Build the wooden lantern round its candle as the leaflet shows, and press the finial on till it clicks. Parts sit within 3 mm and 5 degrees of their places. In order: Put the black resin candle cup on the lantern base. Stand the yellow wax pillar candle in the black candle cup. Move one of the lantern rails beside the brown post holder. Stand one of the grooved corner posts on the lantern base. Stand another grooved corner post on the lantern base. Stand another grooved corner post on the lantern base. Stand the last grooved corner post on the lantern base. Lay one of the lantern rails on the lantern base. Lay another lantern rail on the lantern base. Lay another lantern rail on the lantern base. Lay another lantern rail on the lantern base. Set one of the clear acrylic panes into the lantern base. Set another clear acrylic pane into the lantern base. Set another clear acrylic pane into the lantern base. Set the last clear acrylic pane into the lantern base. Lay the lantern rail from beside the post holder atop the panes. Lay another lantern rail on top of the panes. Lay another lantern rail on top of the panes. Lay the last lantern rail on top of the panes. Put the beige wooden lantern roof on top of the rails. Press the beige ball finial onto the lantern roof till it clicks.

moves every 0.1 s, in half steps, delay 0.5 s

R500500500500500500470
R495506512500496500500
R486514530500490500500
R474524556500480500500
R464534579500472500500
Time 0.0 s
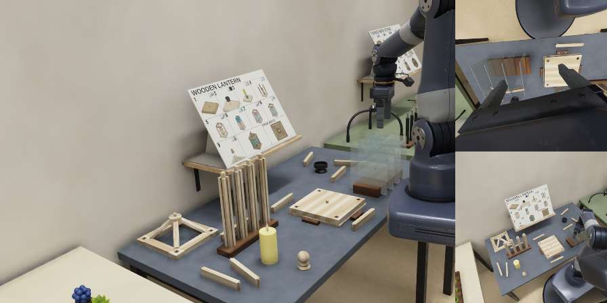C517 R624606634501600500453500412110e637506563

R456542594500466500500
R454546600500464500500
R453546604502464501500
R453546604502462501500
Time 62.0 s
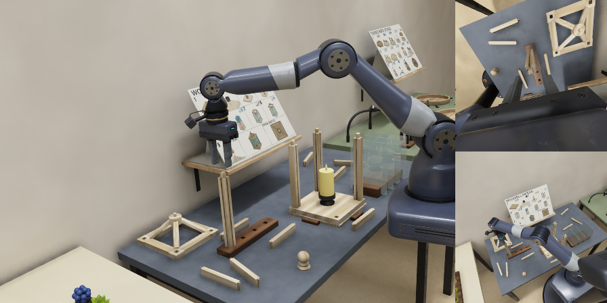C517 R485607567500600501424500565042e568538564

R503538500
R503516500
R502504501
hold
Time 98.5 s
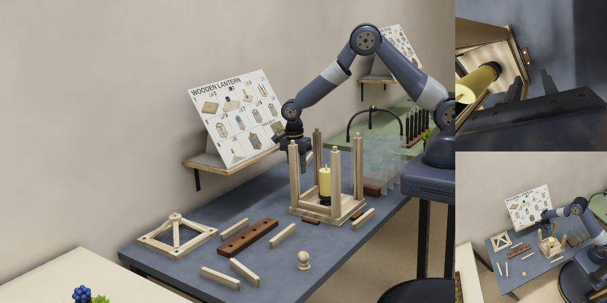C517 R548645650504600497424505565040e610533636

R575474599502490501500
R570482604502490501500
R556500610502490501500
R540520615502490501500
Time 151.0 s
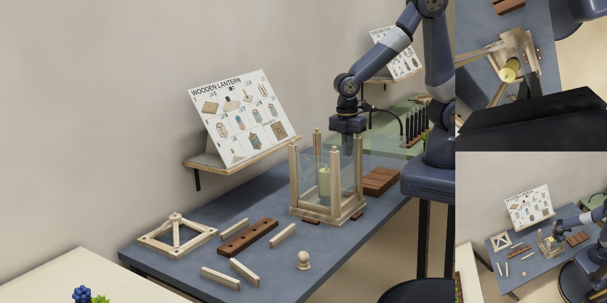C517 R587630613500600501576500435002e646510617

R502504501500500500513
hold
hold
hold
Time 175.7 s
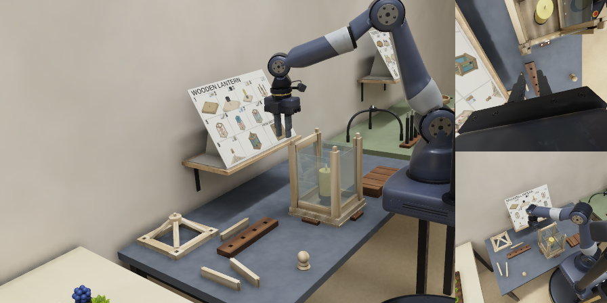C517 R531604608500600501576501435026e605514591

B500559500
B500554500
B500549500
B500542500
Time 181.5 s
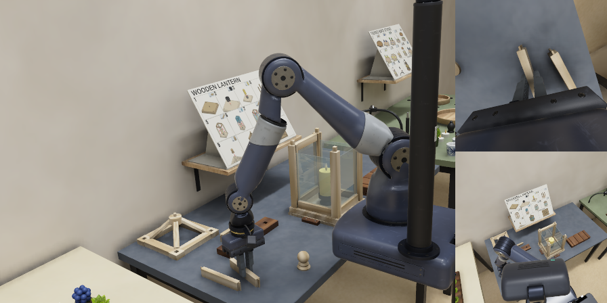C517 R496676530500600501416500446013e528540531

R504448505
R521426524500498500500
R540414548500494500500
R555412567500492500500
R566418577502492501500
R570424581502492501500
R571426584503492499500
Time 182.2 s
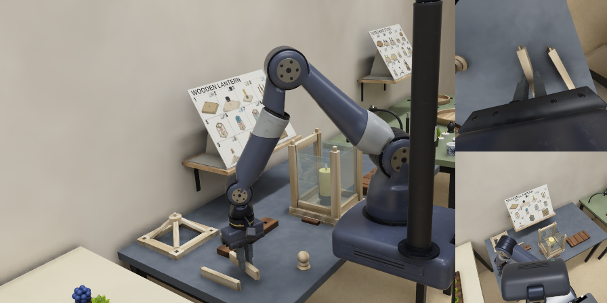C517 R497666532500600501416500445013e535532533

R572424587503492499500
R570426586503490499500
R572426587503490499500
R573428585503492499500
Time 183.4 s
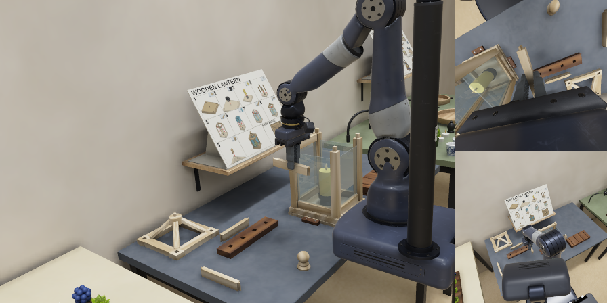C517 R544613587497600503430500429013e594506538

R530512538
R511528517
R502522505
hold
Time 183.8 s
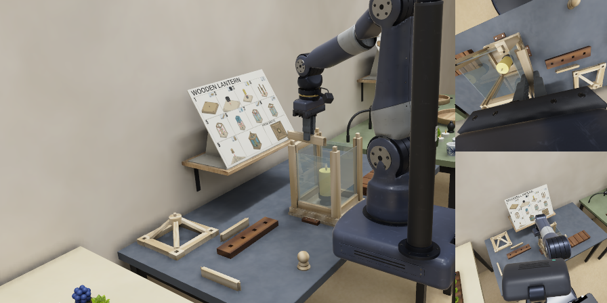C517 R557602602496600503434500425013e597506536

R500500500
hold
hold
hold
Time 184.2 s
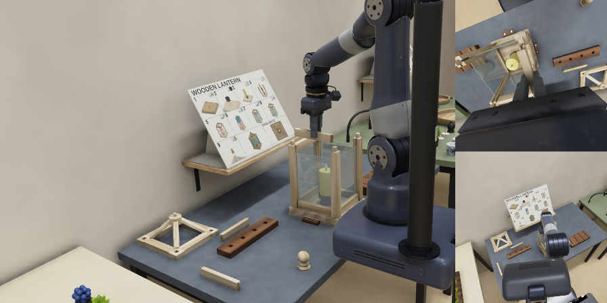C517 R561605608496600503435500424013e596506540

hold
R500502500
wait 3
R498510499
R498520499
R497522501
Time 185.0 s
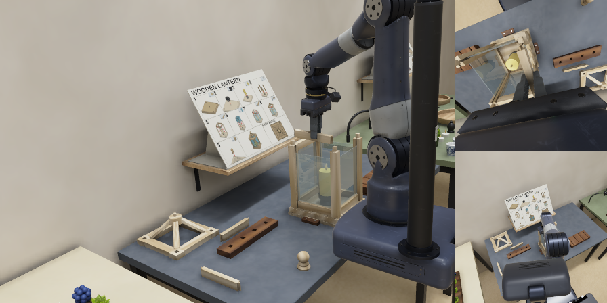C517 R561606608496600503435500424013e596506540

R499520502
R500516500
R500512500
R503506499
R506504497
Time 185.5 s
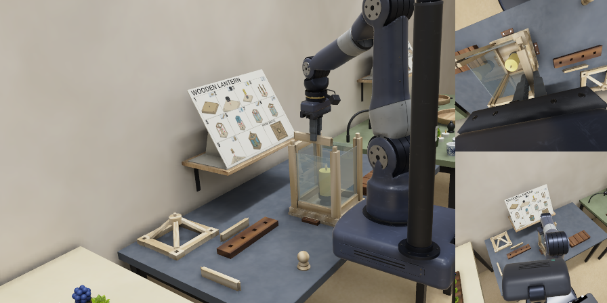C517 R560609607496600503435500424013e595507542

R504504497
R500506500
R500510500
R500510500
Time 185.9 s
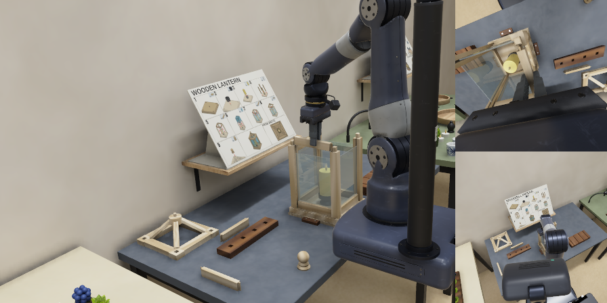C517 R560612608496600503435500424013e594507544

R500506500
hold
hold
R502510501497500496500
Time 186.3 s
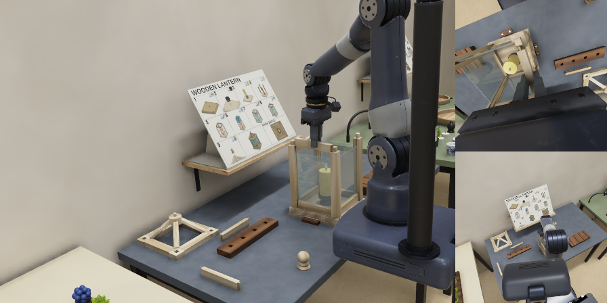C517 R560614607496600503435500424013e594507544

R501520503495500493500
R499522502
R499518502
R500512500
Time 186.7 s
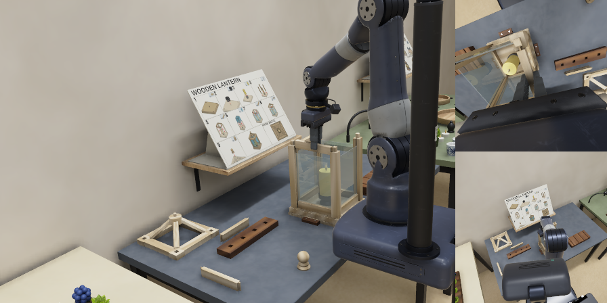C517 R560615607497600503435500424013e593507545

hold
hold
R500504500500498500513
hold
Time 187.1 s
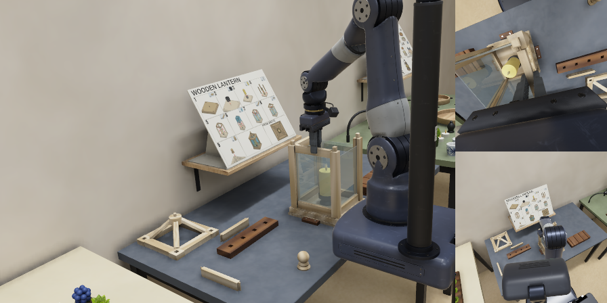C517 R560619608500600501435501424013e591508549

R502504501500500500500
R503500499
hold
hold
hold
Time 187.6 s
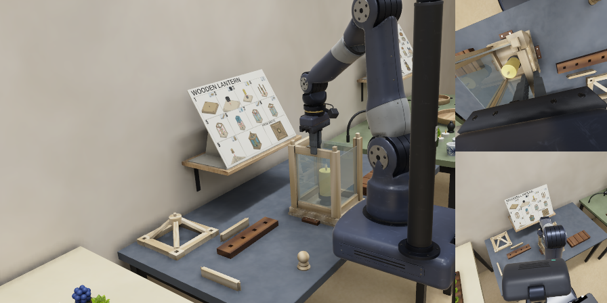C517 R560619608500600501435501424021e591508550

R500476500500500500514
R497454496
R482450482
R463462463
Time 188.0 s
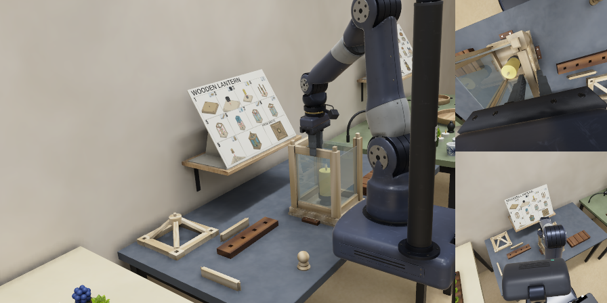C517 R560619608500600501435501424026e591508550

R441490440
R425520423
R421538418
R420546416
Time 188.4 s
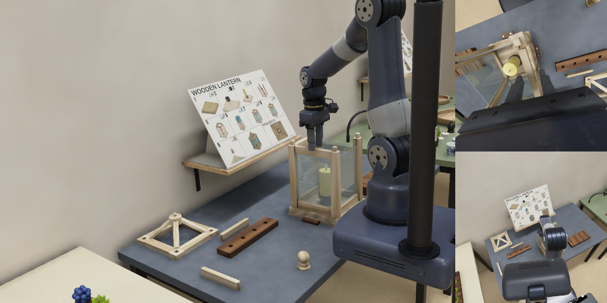C517 R558611605500600501435501424040e593507544

R420550416497498501500
R418550415
R418550415
R418552415
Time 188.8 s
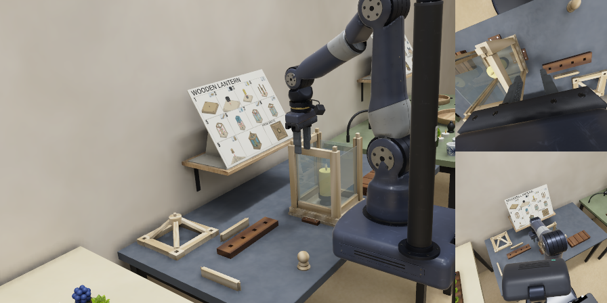C517 R544614591500600502435501424040e591507541

R419550417
R421550418
R421550418
R419550417499498502500
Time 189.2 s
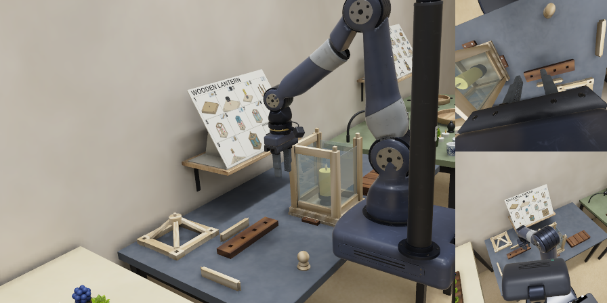C517 R525625572500600501436501423040e580509544

R419550417
R420550416
R421552418
R421556421
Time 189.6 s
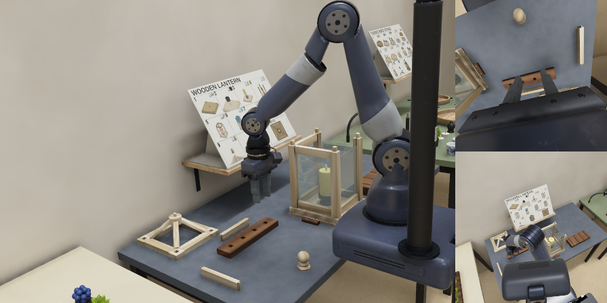C517 R505637552500600501436501423040e562514542

R438568437
R458576456
R479566480
R493550496
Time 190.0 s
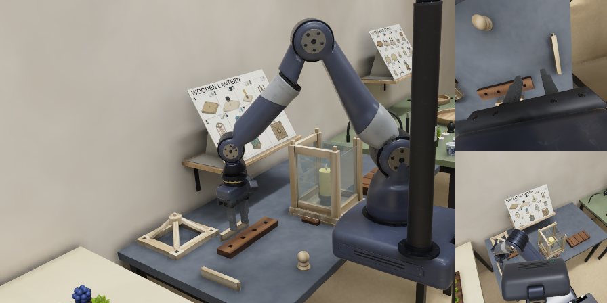C517 R490647536500600501437501423040e544524534

R500526500
hold
hold
hold
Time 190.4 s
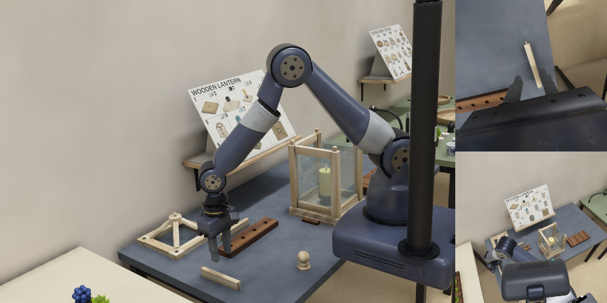C517 R479663525500600501437501423040e531537529

hold
hold
hold
R504498502
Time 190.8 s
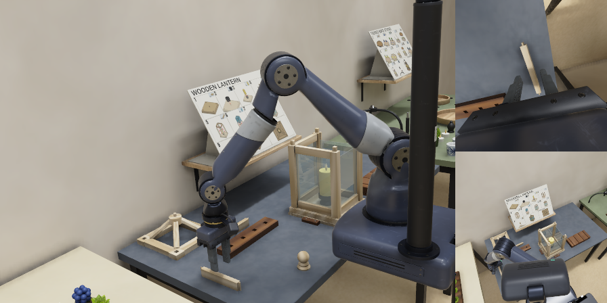C517 R479665525500600501437500423040e529539529

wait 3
R503526499
R503550499
R503552499
R502538501
R502522501
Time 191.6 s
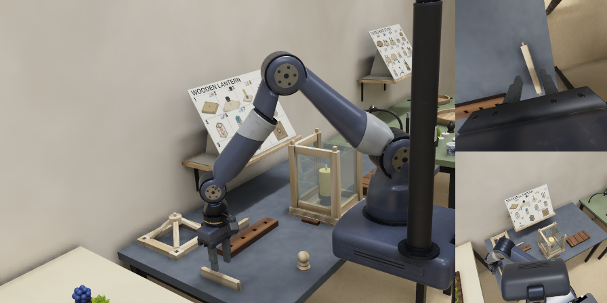C517 R479665525500600501437500423040e529539529

hold
hold
hold
R503498499500500500460
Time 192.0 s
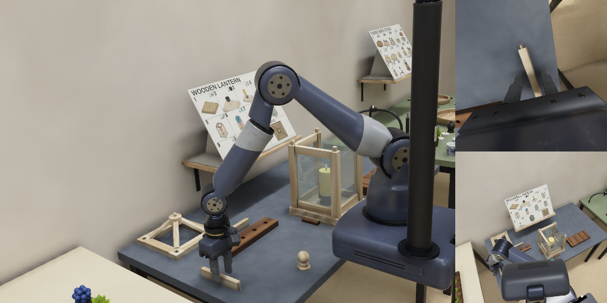C517 R479676525500600501437500423040e524545528

hold
hold
hold
hold
hold
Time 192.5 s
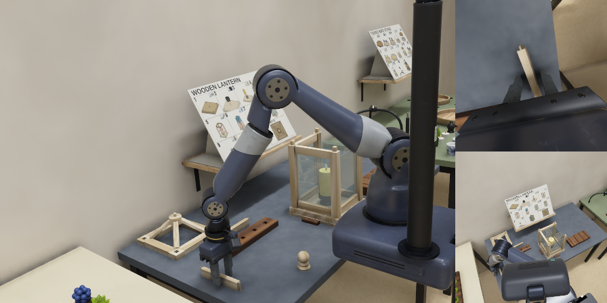C517 R479676525500600501437500423033e524546528

hold
hold
R502476501
R504452505
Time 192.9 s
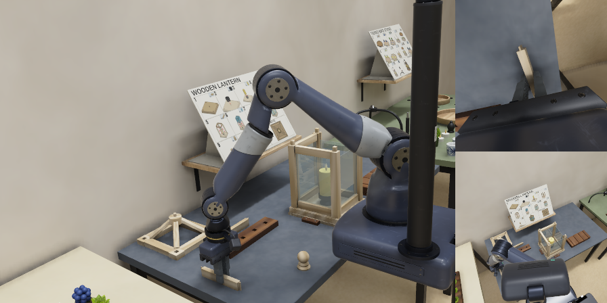C517 R479676525500600501437500423013e524546528

R520432522
R541420542
R558420562502500501500
R569428572502500501500
R574434579
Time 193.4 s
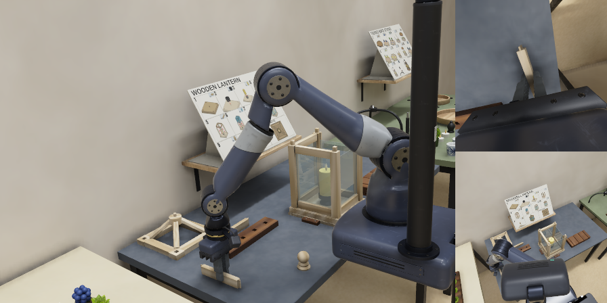C517 R480671525499600501437500423013e526542529

R577436582502502501500
R578438581
R578440581
R577440582504500502500
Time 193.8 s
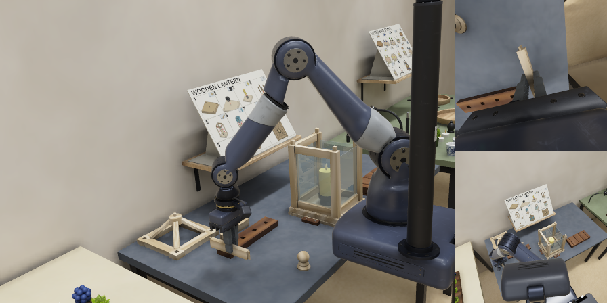C517 R493653540498600501437500423013e541527536

R575438582
R577436582503502499500
R577438582503502499500
R577440582
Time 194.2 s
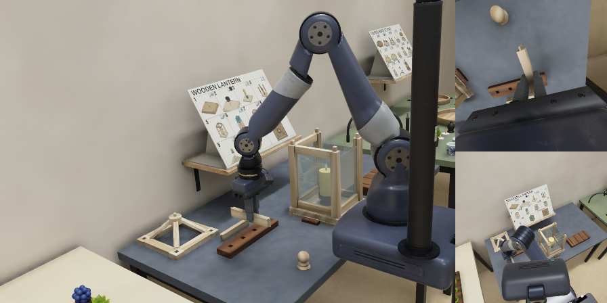C517 R510639558497600502436499423013e559516543

R577438582502502501500
R577438582
R575438582504500500500
R577438582504500500500
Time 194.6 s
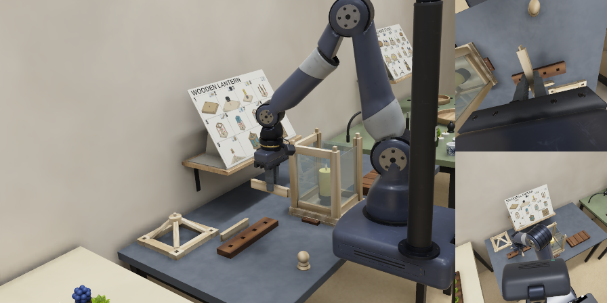C517 R525627573496600503435500424013e579509544

R578440583
R579446586
R582454590
R586466592
